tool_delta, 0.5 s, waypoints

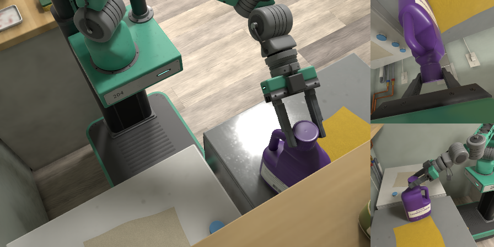R 205 735 404, 26 53 -81, 95 0 31, 57. Camera 1007, -7 85 52, 100 8 0

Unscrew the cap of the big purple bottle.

R512501508462503476487
